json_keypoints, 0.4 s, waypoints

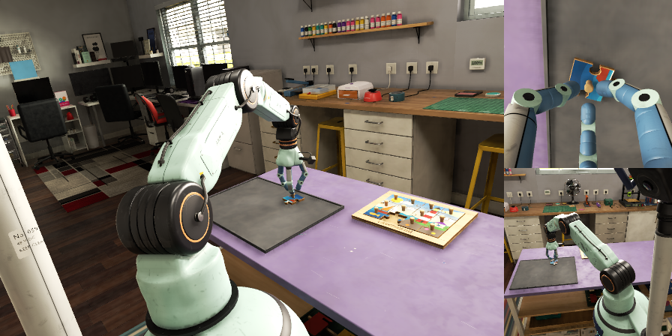R 222 -621 874, 0 -1 -100, 49 87 0, 22, tips 0 -19 147, 17 10 147, -16 10 146. Base. Camera -530 262 1379, 69 -64 -34, -71 -69 -13
{"arm": {"points": [221.4, -620.0, 993.6, 211.4, -639.2, 873.6, 232.0, -602.1, 873.5], "thumb": [0.0, -19.1, 146.6], "index": [16.8, 9.7, 147.0], "middle": [-16.3, 9.9, 146.4]}, "base": [0.0, 0.0, 0.000]}

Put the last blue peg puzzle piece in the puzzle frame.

{"arm": {"points": [221.3, -619.8, 975.6, 211.1, -639.4, 855.6, 232.1, -601.5, 855.5], "thumb": [0.0, -19.7, 146.8], "index": [17.4, 10.2, 147.1], "middle": [-16.9, 9.8, 146.5]}, "base": [0.1, 0.0, 0.001]}
